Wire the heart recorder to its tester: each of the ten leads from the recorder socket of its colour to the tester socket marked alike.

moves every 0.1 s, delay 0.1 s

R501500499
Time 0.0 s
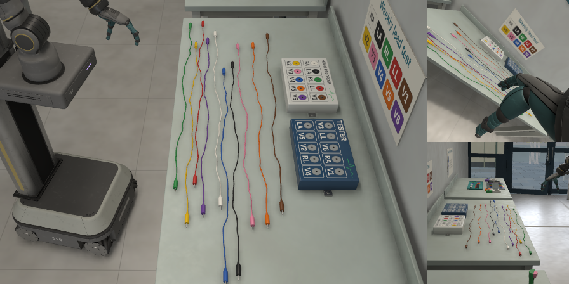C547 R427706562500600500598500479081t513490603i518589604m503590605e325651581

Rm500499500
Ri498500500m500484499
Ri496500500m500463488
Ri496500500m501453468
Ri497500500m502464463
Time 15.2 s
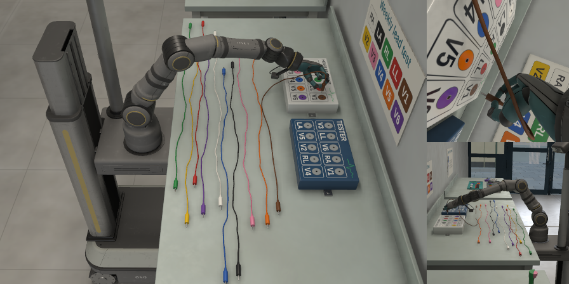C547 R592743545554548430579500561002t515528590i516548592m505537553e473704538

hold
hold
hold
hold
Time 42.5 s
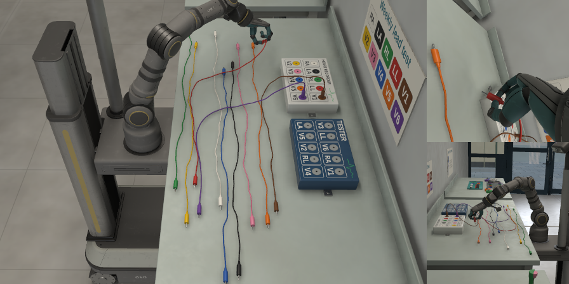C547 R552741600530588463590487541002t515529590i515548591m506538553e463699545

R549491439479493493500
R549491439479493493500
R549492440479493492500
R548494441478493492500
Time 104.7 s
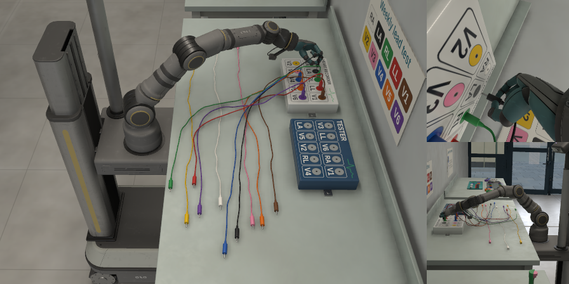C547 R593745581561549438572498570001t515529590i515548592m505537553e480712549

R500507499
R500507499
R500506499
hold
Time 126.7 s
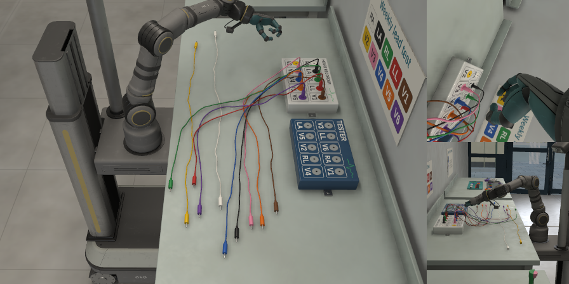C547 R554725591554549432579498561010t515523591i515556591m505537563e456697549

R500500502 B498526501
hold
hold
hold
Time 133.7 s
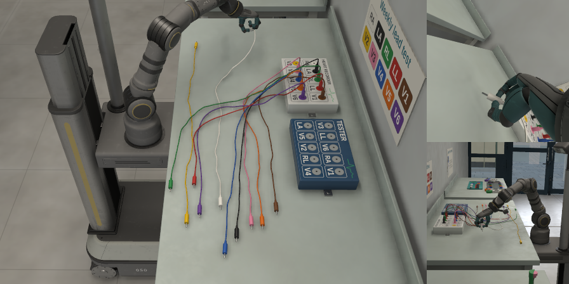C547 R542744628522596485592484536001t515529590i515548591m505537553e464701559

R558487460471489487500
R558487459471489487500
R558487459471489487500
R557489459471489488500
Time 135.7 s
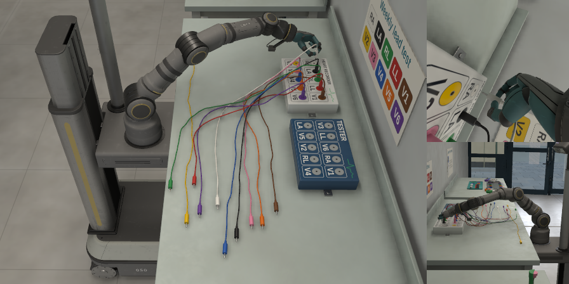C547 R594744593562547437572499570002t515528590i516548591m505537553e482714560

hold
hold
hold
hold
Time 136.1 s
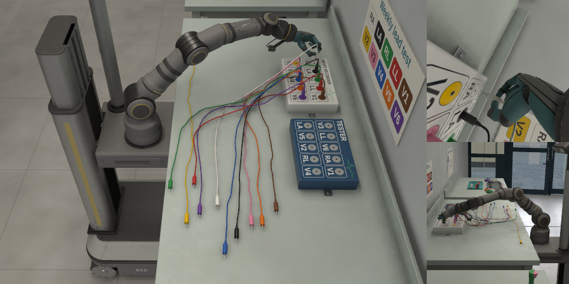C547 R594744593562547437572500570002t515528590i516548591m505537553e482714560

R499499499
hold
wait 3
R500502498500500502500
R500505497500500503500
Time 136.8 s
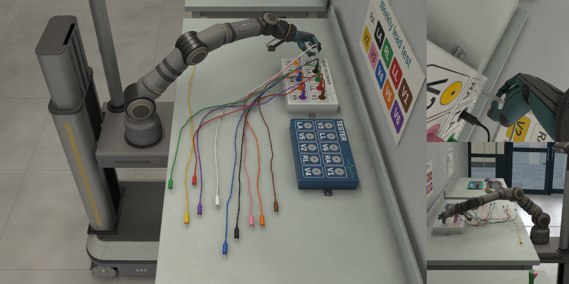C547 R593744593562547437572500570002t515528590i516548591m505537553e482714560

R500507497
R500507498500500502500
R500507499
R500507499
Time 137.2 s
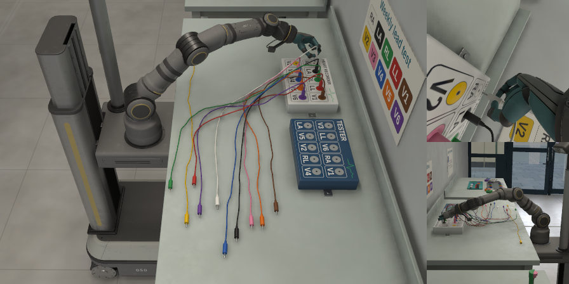C547 R593746593560548437572502570002t515528590i516548591m505537553e482715559

R500507499
R500505500
R500503500
hold
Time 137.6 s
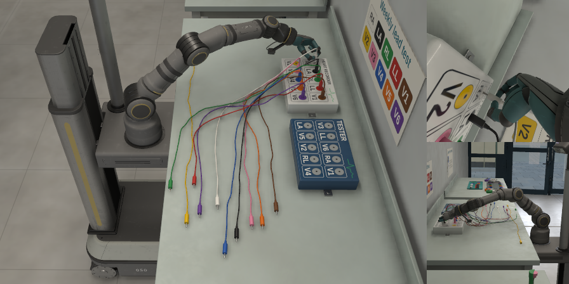C547 R593748593560549437572502570002t515528590i516548591m505537553e483715559

R500501499
Rt500506498
Ri501495498
Rt501507497i501494497m500500499
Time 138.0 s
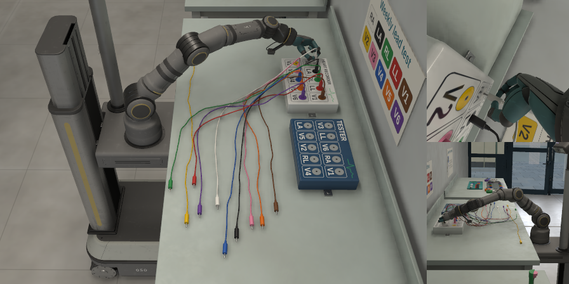C547 R593748593560549437572502570002t515528590i516548591m505537553e483715559

Rt501508496i501493496
Rt501509496i501492496
R500501499t503514492i503487492m500500501
R501503499t503519489i504483488m500500501
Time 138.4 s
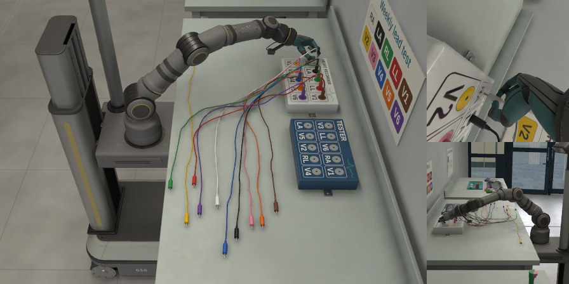C547 R593748593560549437572502570001t514529590i515548591m505537553e483715559

R501505498t504521487i505481486
R501507498m500500499
R501506498
hold
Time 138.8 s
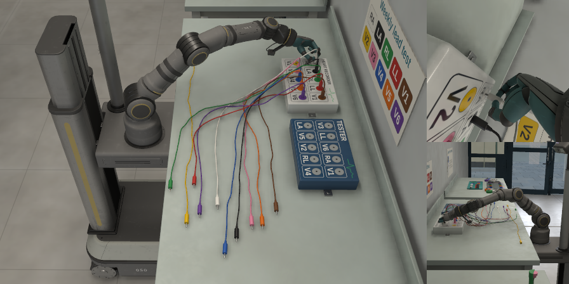C547 R593749593560549437572502570001t514530590i515549591m505537553e483715559

R501503499t502511494i502489494
R501500499t500499500i500499500m500500501
R501498499i500501500
R501496499t500498500i499502500
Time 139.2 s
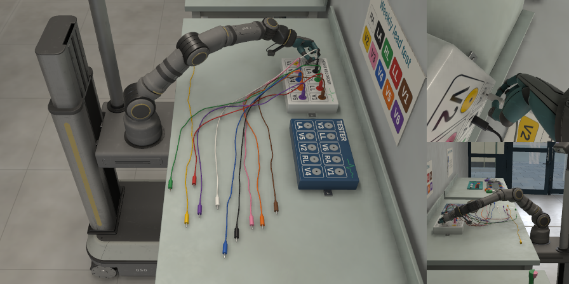C547 R593750593560549437572502570003t514528590i516549592m505537553e483715560

R501491499t500498500i499502500
R500485499
R499484500t500502500i499499500m500499509
R499489500t501507498i501495498m500499508
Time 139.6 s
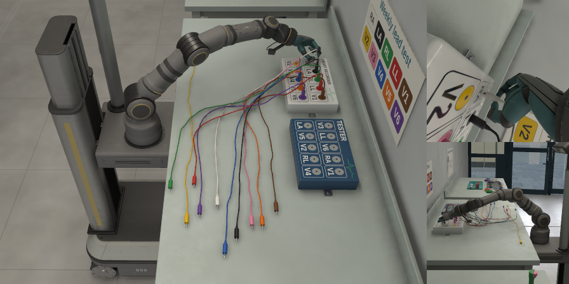C547 R594747593560549437572502570005t514526590i515551592m505537554e483715559

Rt502512495i502490495m500500504
Rt502514493i503487493m500500498
Rt499497502i499503502m500500502
Rt499496502i499504502m500500502
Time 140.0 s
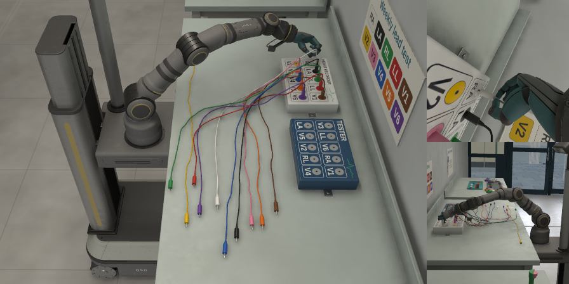C547 R593745593560549437572502570000t515532589i516546590m506536559e482715559

Rt499496502i499505502
Rm500501501
Ri500501500
R500500499t500503500i500497500
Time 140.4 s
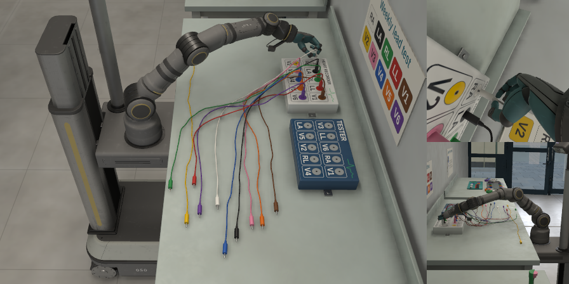C547 R593745593560549437572502570003t514528591i515551592m506537562e482715559

R500501499t501506497i501495497
R500502499t500503500i500498500e502502497
R501504499t501505497i501495497
R501505499t502510495i502491495m500500497
R501507498t503513492i503488492
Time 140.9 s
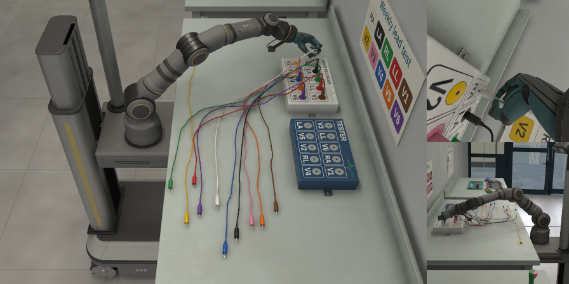C547 R593746593560549437572502570000t514532590i516547591m506537562e483715559

R501509498t502512494i502489494
R501511498t502510495i502490495m500500497
R502512499i502491496
R502510499t502508496i502492496m500500497
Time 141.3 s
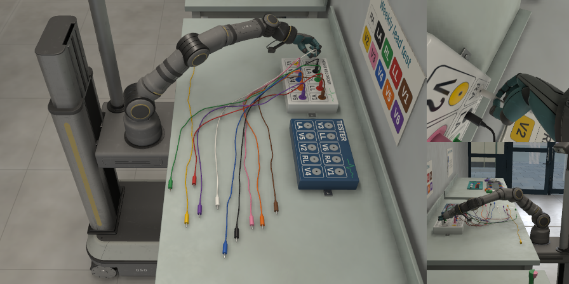C547 R593747593561548437572501570000t514533589i516547590m506537558e483715559

R501509499t502507497i501493497m500500497
Rt501506497i499494497
Rt500505498i499495498m500500498
Rm500500498
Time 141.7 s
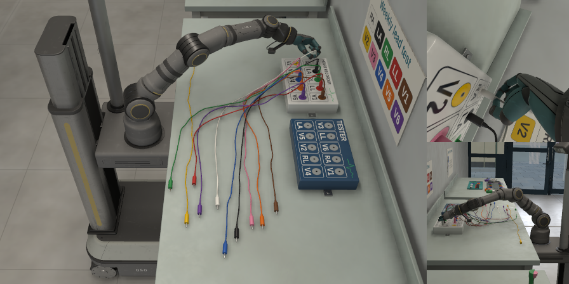C547 R593747593561548437572501570000t514533589i516547590m506537554e483715559

Ri501496499m500501498
Rt502504499
hold
R502507499t501503499i500497499m500500501
R501502499t501498500i500502500m500499504
R500499499t500493501i499507501m500498507
Rt501491502i499508501m500499506
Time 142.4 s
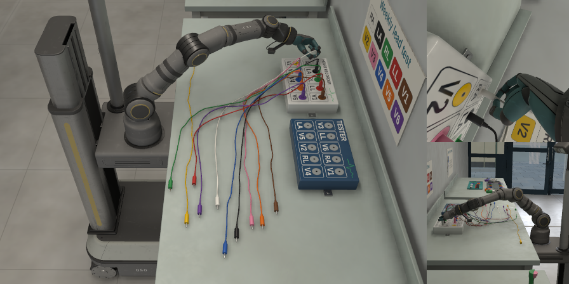C547 R593747592560549437572501570000t514532590i516548590m506537555e483715559

R497494503t500492501i499508502m499500505
R491485509t500496500i499503501m499500504
R482477517501500500500i500501500
R472471523502501501500
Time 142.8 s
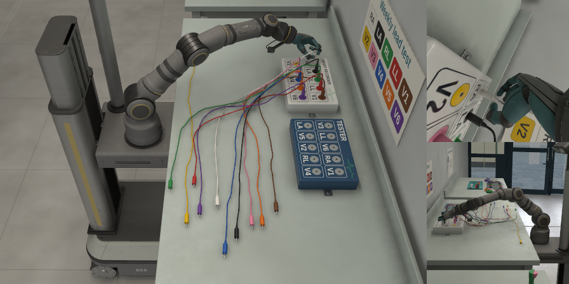C547 R591744595560549437572502570010t514523591i514556592m505536562e482714559

R460473526508504503500
R448478525515507505500
R438487522521511507500
R432495519525514507500
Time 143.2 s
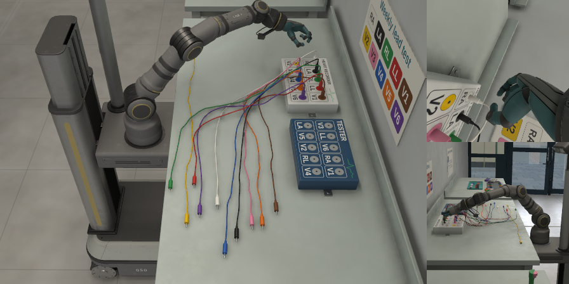C547 R576737603554559440576496565010t514523590i515556591m505536562e474707560

R429500518526516506500
R428503517527518504500
R428503517527519503500
R427504516527519503500
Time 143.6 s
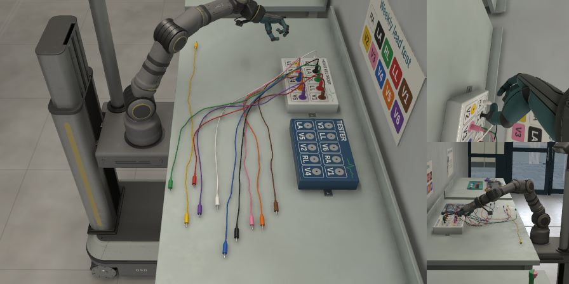C547 R556737609543575450585485550010t514523590i515556591m505536562e461699558

R428504515528518503500
R428504514529516504500
R430504513530514505500
R431504512532511507500
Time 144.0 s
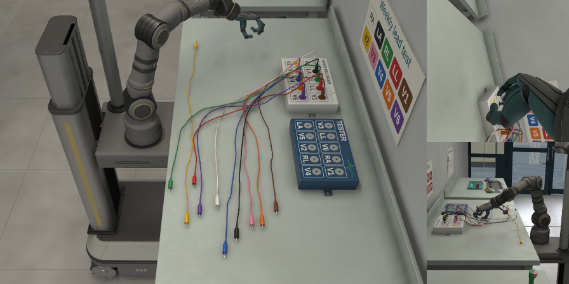C547 R532739614532589469593476527010t514523590i515556591m505536562e446695554

R433505511533509509500
R434505509534507511500
R435505508534505513500
R437505507535504515500
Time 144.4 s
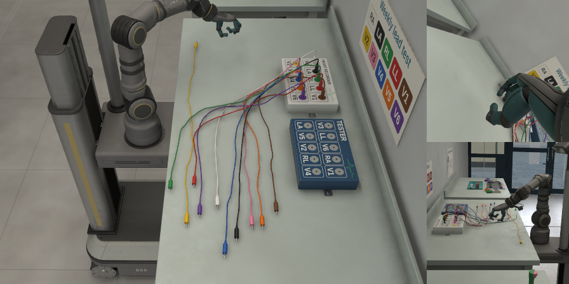C547 R510741619522598501597478509010t514523590i515556591m505536562e428694548

R438508507535504516500
R440512509533505516500
R447521512528505513500
R460532515520505510500
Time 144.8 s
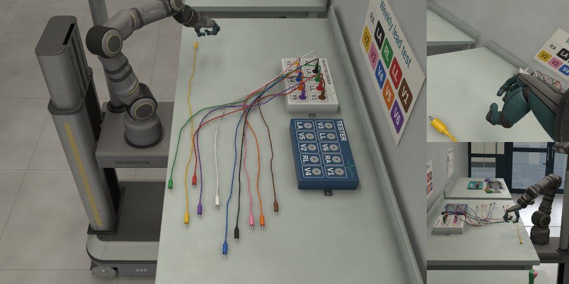C547 R489744623507593537600493499010t514523590i515556591m505536562e413697538

R476538515512503506500
R489536513506502503500
R497527509
R500518505
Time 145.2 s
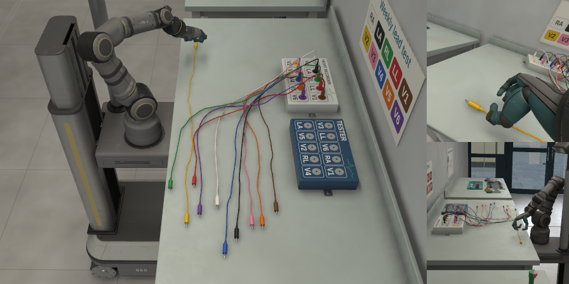C547 R480755628502587550600500495010t514523590i515556591m505536562e411698540

R501510503
hold
R501502500
hold
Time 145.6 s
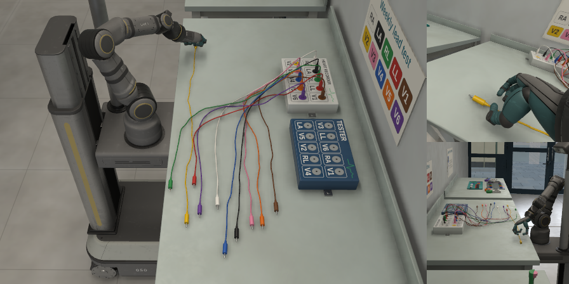C547 R480758629502587550600500495010t514523590i515556591m505536562e412698542

hold
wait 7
R502504507t500501500i500499500
R503510515t500504499i500496499m500500499
R503514521t500501500i500499500m500501500
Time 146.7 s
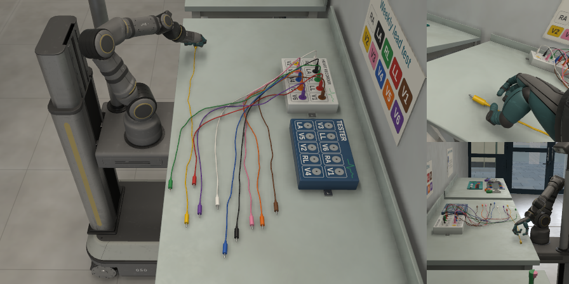C547 R481759630503587550600500495009t514524590i515555591m505536562e413697543

R502516520501501500500t501504498i501496498m500500499
R501516514t500499500i500499500m500500501
R501515509t500502499i500496499m500500499
R501511504500500500500t500502501i500497501m500500501
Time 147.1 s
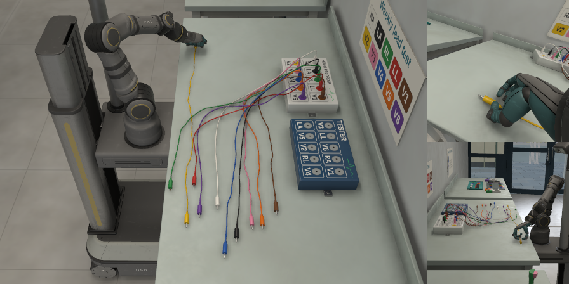C547 R481764636503586550600500494005t515526590i515552591m505536562e416696550

R501507501t500503501i500496501
Ri500496501
Rt500499500i500499500
Rt500503498i501496497m500501499
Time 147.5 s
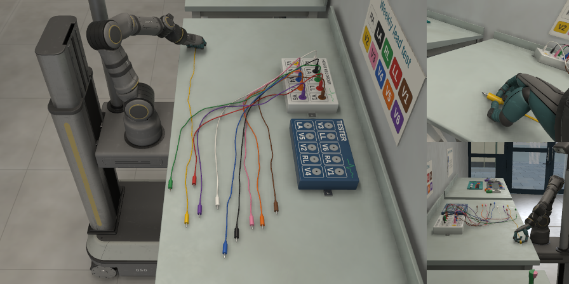C547 R481766637503587550600500494002t515528591i515550592m505536562e416696551

Rt501507496i502493495m500500497
Rt501508496
Rt501509497i501493497m500500497
Rm500500497
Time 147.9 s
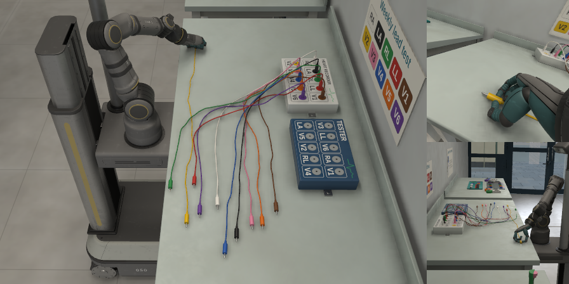C547 R481767637503587550600500494001t515529589i516549590m505536559e416696551

hold
R501493499i501492497m500500497
R502482499
R506470498498499499500
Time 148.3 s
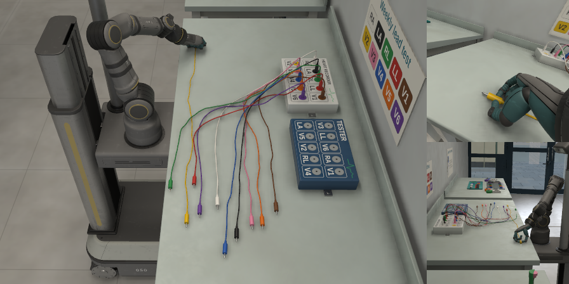C547 R481766637503587550600500494001t515529590i515549591m505536556e416696550

R513462495494498498500t501508496i502492496m500500498
R526462489488495496500
R543467483480493494500
R556474477473490492500m500501499
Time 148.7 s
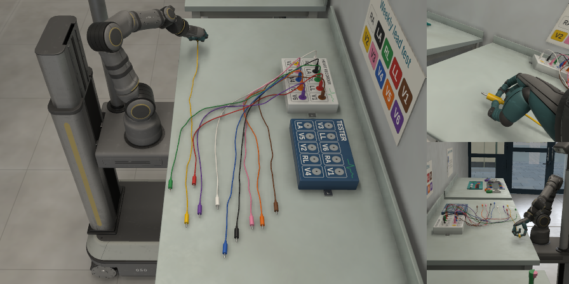C547 R486755635504590543600497497001t515529590i517549592m505536554e420695548

R564480474469489491500
R566483473468489490500
R567484473468489490500
R566484473468489490500
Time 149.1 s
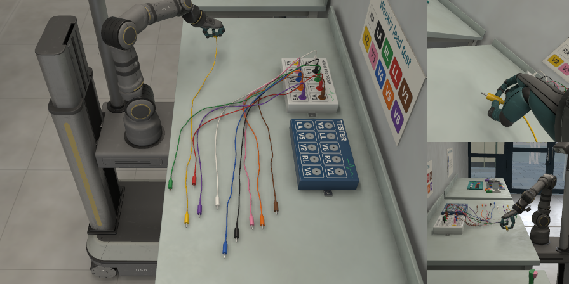C547 R506748627510599512599489511001t515529590i517549592m505537553e434693551

R566485473468489490500
R566485473468489490500
R565486473468488490500
R565486473468488490500
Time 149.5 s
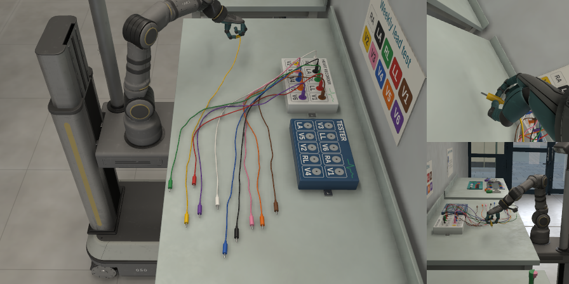C547 R530743616523594475594485531001t515529590i517549592m505537553e449695553

R565487472468488490500
R565488472468488489500
R565489472468489489500
R561493473470489490500
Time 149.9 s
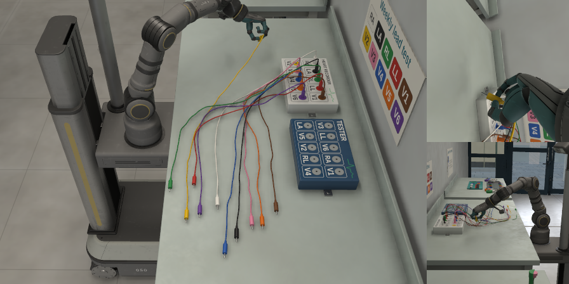C547 R549739608536580451588488546001t515529590i517549592m505537553e461699556

R555498474473491492500
R548506476478492493500
R541513477482493494500
R534517480486494495500e518510498
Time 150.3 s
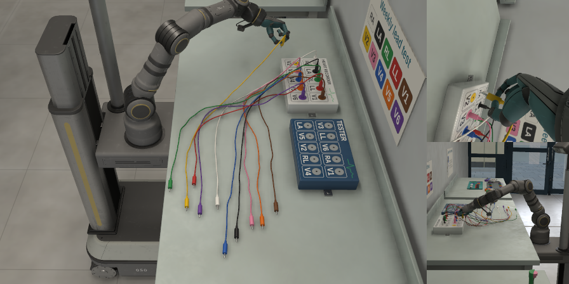C547 R568738599549557434582496558001t515529590i517549592m505537553e470704557

R527517483489496496500t502505498i500495497
R520514487493497497500t501502499i499497498
R513510492495498498500
R508505494
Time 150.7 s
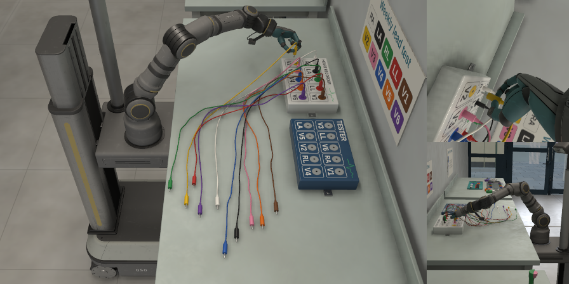C547 R576743594553549431579499561002t516529590i516549591m505537553e474706557

hold
R502501498
hold
hold
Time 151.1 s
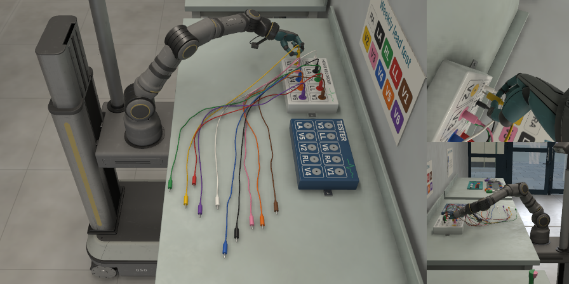C547 R577744593554547430579500561002t516528590i515549591m505537553e474707557

hold
hold
hold
hold
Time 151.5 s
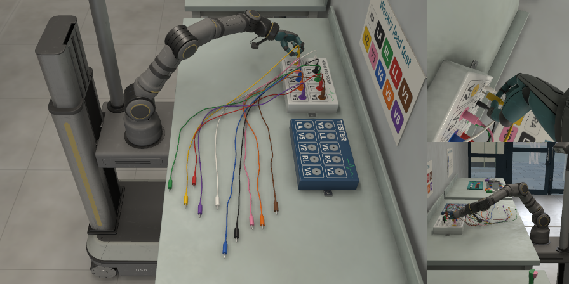C547 R577744593554547430579500561002t516528590i515549591m505537553e474707557

hold
hold
R499499499
hold
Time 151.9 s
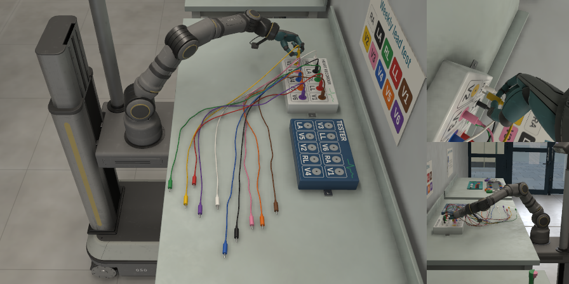C547 R577744593554547430579500561002t516528590i515549591m505537553e474707557

hold
hold
hold
R499501499499500505500
R498504498498500509500
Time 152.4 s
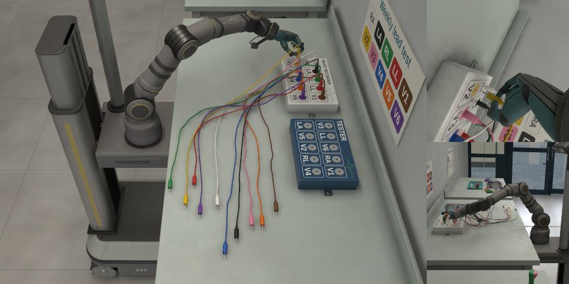C547 R577744593554547430579501561002t516528590i515549591m505537553e474707557

R498506498498500509500
R499507498
R500506498
R500507499
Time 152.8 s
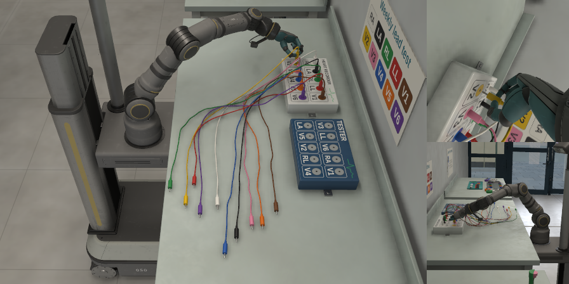C547 R576746593550550429579508561002t516528590i515549591m505537553e475708557

R500507499
R500506499
hold
hold
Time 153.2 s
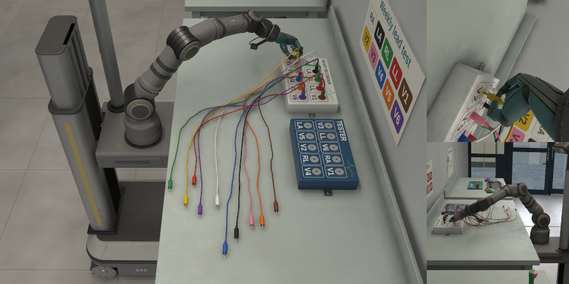C547 R576748593550550429579508561002t516528590i515549591m505537553e476708557

Rt500504498
Rt500505497i501496498
Rt500506497i501495498
Rt500507497i501494497
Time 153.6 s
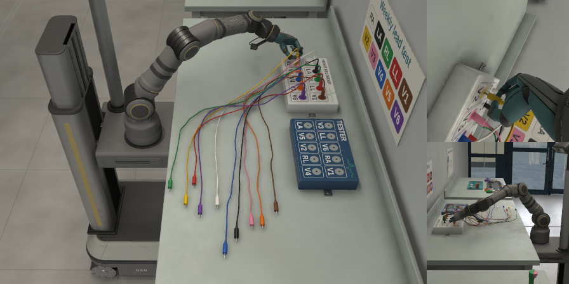C547 R576748593550550429579508561002t515529590i515549591m505537553e476708557

Rt500507497i501493497
Rt501508496i502492496
R500502499t502513493i503487492
R500504499t502520488i504482487
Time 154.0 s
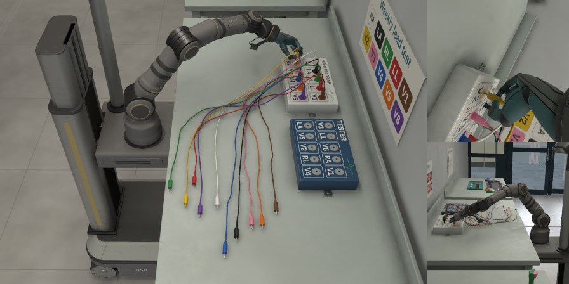C547 R576748593550550429579508561001t515529589i516549591m505537553e476708557

R500506498i504481486
R500507498t503520488i505480486
R500508498
hold
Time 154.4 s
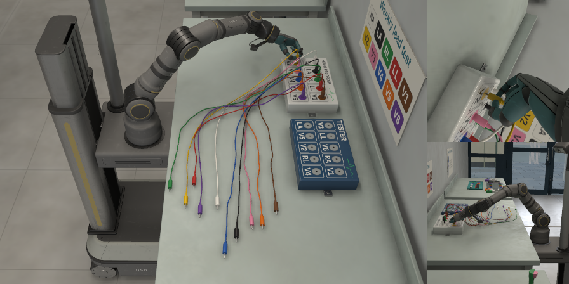C547 R576749593550550429579507561000t515530590i515549592m505537553e476708557

R500503499t501511495i502489494
R500501499t500499500i500499500
R500498499i500501500
R500496499t500498500i500502500
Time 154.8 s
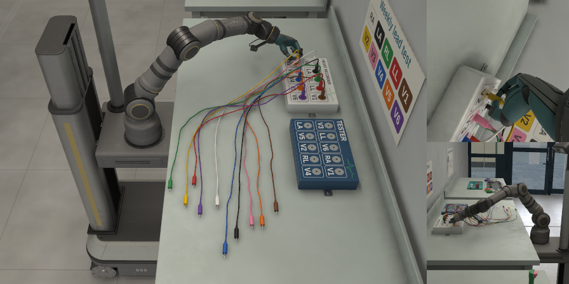C547 R576749593550550429579508561003t515529590i515551592m505537553e476708557

R501491499t500498500
R500485500i500501500
R500484500t500501501i500498500m500499509
R500489500t500504499i500496498
